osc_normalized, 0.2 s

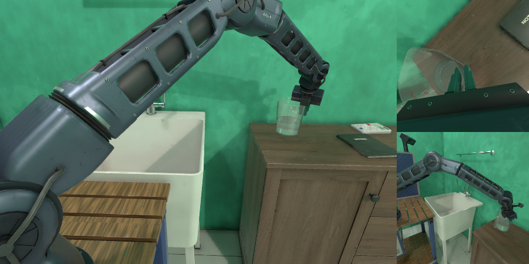R 836 678 391, 17 44 -88, 89 -46 -6, 9. Camera 413 -301 720, -3 91 -41, 100 4 1

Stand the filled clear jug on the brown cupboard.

[0.075, -0.006, -0.111, 0.001, -0.001, -0.010, 1.00]
